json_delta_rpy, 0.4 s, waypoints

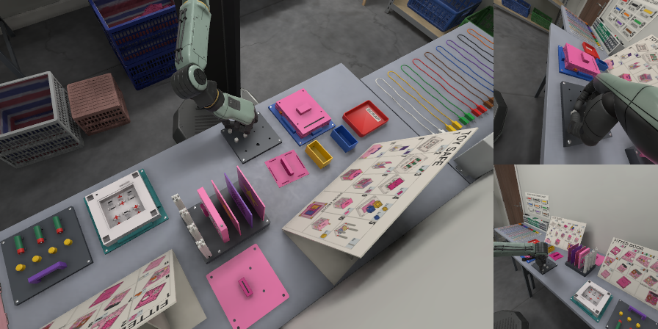R 475 85 18, 0 0 -100, 6 100 0, 0, tips 22 43 129, 25 67 131, 8 53 79, -13 50 71. Base. Camera 988 53 770, -45 5 -89, 9 100 1

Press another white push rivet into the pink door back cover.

{"arm": {"position": {"x": -1.0, "y": 18.5, "z": 37.9}, "rotation": {"roll": 0.0, "pitch": -0.1, "yaw": 0.5}, "thumb": {"thumb_x": 0.8, "thumb_y": 5.7, "thumb_z": -2.4}, "index": {"index_x": 0.9, "index_y": -5.1, "index_z": -2.5}, "middle": {"middle_x": 0.0, "middle_y": 1.0, "middle_z": -3.0}, "ring": {"ring_x": 0.0, "ring_y": 2.7, "ring_z": -4.2}}}
